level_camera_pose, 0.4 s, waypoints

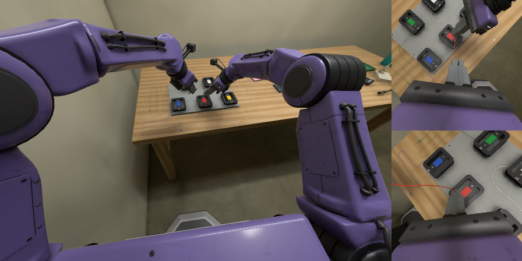R 59 430 579, -57 79 23, 39 1 92, 0. L -15 337 481, 33 85 42, 69 8 -72, 3. Camera 537, 0 79 61, 100 0 0
R515608395443579523539501592000 L496584370533585542569508428003

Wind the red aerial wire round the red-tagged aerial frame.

R508608400443579523539501592000 L491585374530586542570510429000
